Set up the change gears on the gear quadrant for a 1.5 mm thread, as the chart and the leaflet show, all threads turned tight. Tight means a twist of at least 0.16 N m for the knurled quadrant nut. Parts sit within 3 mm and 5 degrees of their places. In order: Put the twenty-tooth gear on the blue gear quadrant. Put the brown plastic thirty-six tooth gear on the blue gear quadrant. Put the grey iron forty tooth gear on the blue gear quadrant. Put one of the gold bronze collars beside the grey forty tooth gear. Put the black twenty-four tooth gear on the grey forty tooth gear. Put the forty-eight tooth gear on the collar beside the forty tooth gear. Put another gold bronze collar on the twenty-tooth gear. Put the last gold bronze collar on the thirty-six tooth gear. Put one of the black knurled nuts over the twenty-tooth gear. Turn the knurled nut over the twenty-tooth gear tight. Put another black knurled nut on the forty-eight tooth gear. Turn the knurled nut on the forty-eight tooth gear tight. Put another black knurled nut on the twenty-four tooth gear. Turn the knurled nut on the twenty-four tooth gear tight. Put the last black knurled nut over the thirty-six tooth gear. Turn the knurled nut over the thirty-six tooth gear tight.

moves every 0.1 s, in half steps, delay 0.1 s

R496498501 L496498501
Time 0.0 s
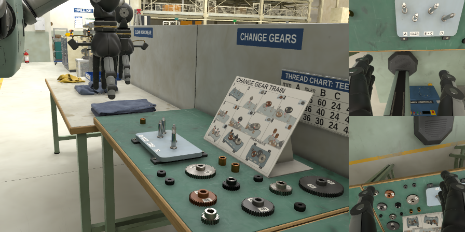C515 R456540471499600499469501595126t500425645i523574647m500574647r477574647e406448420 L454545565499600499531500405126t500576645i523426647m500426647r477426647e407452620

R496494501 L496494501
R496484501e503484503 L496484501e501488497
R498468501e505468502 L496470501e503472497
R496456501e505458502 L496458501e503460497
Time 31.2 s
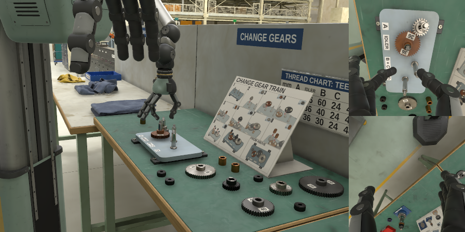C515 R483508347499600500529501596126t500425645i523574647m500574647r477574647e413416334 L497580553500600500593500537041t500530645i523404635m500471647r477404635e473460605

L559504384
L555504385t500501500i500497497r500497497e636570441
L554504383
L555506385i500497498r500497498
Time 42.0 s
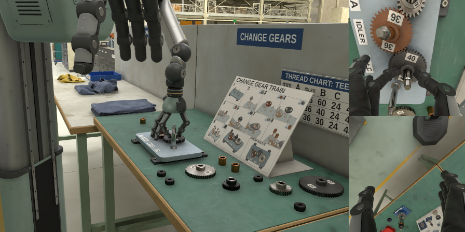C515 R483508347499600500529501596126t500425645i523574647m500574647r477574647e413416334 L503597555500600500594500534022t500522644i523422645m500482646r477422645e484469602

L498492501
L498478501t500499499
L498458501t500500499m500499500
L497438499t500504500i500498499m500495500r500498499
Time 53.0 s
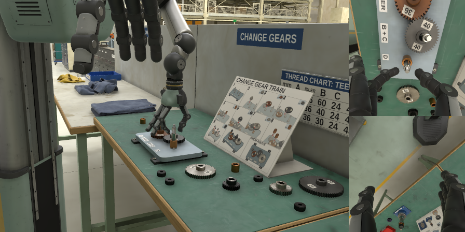C515 R483508347499600500529501596126t500425645i523574647m500574647r477574647e413416334 L504584535501600500591499540036t500528644i523408638m500474646r477407637e493473598

L551484419
L561506406t500502500i500496497m500498500r500494495e604548421
L563518404i500496497e600544412
L561520404t500501500i500496497e587540407
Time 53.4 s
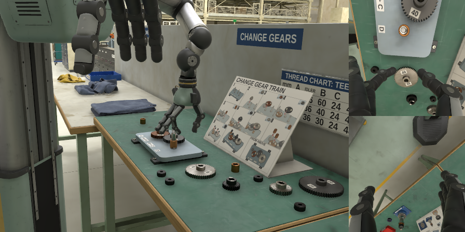C515 R484508347499600500529501596126t500425645i523574647m500574647r477574647e413416334 L517584516500600500591500541042t500531645i523402634m500471646r477399630e513483583

L557522406i500496496
L558524403i500496496r500499499
L561524404i500497497
L561524406
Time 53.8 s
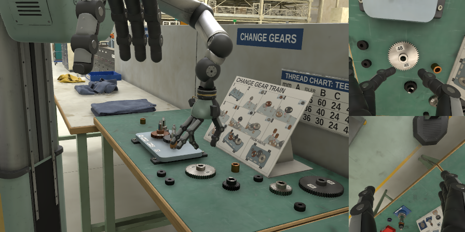C515 R483508347499600500529501596126t500425645i523574647m500574647r477574647e413416334 L532590492500600500591500541043t500531645i523398629m500470646r477398629e527490562

L554522416
L546518427
L536514445
L526512457
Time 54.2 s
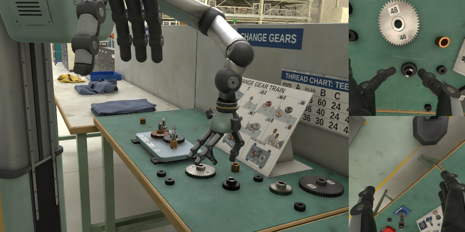C515 R484508346499600500529501596126t500425645i523574647m500574647r477574647e413416334 L542594478500600500591500541043t500531645i523398629m500470646r477398629e533495545

L517508474
L509502485
L505500496
L500500500
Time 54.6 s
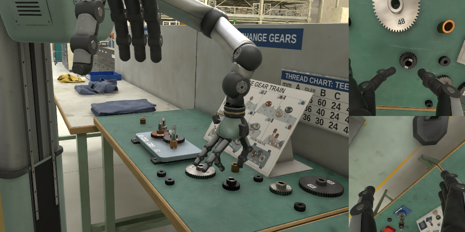C515 R483508346499600500529500596126t500425645i523574647m500574647r477574647e413416334 L544595474500600500591500541043t500531645i523398629m500470646r477398629e534496541

hold
hold
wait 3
L498498505
hold
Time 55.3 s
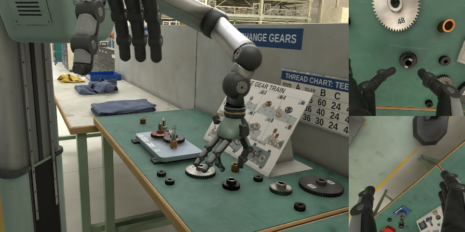C515 R483508346499600500529500596126t500425645i523574647m500574647r477574647e413416334 L544595474500600500591500541043t500531645i523398629m500470646r477398629e534496541

hold
hold
L501514502e501500493
L503528503
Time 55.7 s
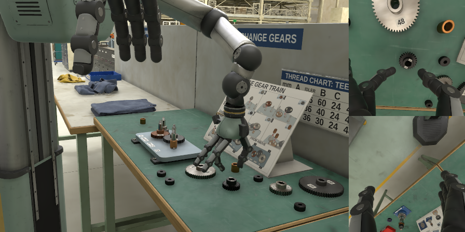C515 R483508346499600500529501596126t500425645i523574647m500574647r477574647e413416334 L544596474500600500591500541043t500531645i523398629m500470646r477398629e534496541

L503534503
L501534502t500499500m500501500
L499530503t500495500m500505500
L499524503t500492500m500508500
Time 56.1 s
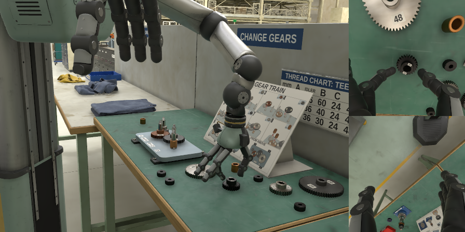C515 R483508346499600500529500596126t500425645i523574647m500574647r477574647e413416334 L545604475500600500591500541039t500529645i523398629m500473646r477398629e533499539

L499514503t500489500m500511500
L499508503t500497500m500505499
Lt500487496i500504504m500520493r500504503
Lt500497499i500500501m500505499r500500501
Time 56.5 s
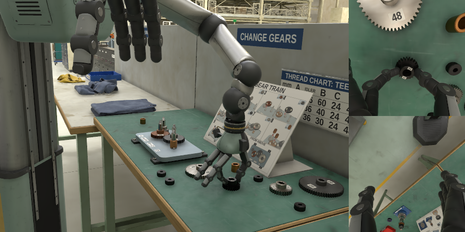C515 R483508346499600500529500596126t500425645i523574647m500574647r477574647e413416334 L545606475500600500591500541024t500522644i523398630m500481645r477400631e533500538

Lt500495499i500502502m500506499r500502501
Lt500495499m500507499r500502502
L499498503t500494499i500502501m500509498r500503503
L497484503t500493498i500501501m500510497
